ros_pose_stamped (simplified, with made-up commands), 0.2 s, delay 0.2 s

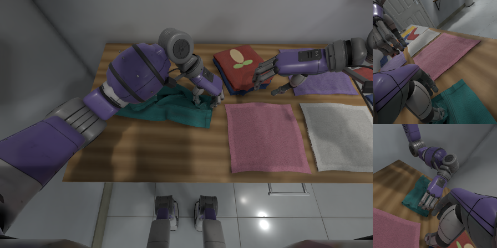R 428 -232 903, 6 20 -98, 27 94 20, 40, tips 15 19 124, 21 74 125, 4 74 125, -13 75 122. L 439 -65 811, 1 5 -100, 17 98 5, 36, tips 15 -22 124, 21 -73 125, 4 -73 125, -12 -73 122. Base. Head 0 66. Camera 155 0 1262, 41 0 -91, 0 -100 0
right_pose: {position: {x: 0.4280, y: -0.2316, z: 0.9033}, orientation: {x: 0.138, y: 0.985, z: 0.102, w: 0.014}}
right_gripper: {position: 0.0398}
right_thumb: {thumb_x: 0.0152, thumb_y: 0.0194, thumb_z: 0.1241}
right_index: {index_x: 0.0211, index_y: 0.0740, index_z: 0.1252}
right_middle: {middle_x: 0.0036, middle_y: 0.0744, middle_z: 0.1253}
right_ring: {ring_x: -0.0128, ring_y: 0.0745, ring_z: 0.1219}
left_pose: {position: {x: 0.4387, y: -0.0648, z: 0.8112}, orientation: {x: 0.085, y: 0.996, z: 0.024, w: 0.001}}
left_gripper: {position: 0.0359}
left_thumb: {thumb_x: 0.0150, thumb_y: -0.0217, thumb_z: 0.1239}
left_index: {index_x: 0.0210, index_y: -0.0727, index_z: 0.1251}
left_middle: {middle_x: 0.0039, middle_y: -0.0725, middle_z: 0.1251}
left_ring: {ring_x: -0.0124, ring_y: -0.0727, ring_z: 0.1220}
base: {forward: 0.0000, left: 0.0000, turn_left: 0.000}
head: {pan: 0.001, tilt: 1.150}

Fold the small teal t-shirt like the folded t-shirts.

right_pose: {position: {x: 0.4280, y: -0.2316, z: 0.9031}, orientation: {x: 0.138, y: 0.985, z: 0.102, w: 0.014}}
right_gripper: {position: 0.0401}
right_thumb: {thumb_x: 0.0153, thumb_y: 0.0193, thumb_z: 0.1241}
right_index: {index_x: 0.0211, index_y: 0.0741, index_z: 0.1252}
right_middle: {middle_x: 0.0036, middle_y: 0.0745, middle_z: 0.1253}
right_ring: {ring_x: -0.0128, ring_y: 0.0743, ring_z: 0.1219}
left_pose: {position: {x: 0.4388, y: -0.0656, z: 0.7858}, orientation: {x: 0.085, y: 0.996, z: 0.024, w: 0.001}}
left_gripper: {position: 0.0357}
left_thumb: {thumb_x: 0.0151, thumb_y: -0.0218, thumb_z: 0.1239}
left_index: {index_x: 0.0209, index_y: -0.0719, index_z: 0.1250}
left_middle: {middle_x: 0.0039, middle_y: -0.0722, middle_z: 0.1251}
left_ring: {ring_x: -0.0124, ring_y: -0.0723, ring_z: 0.1219}
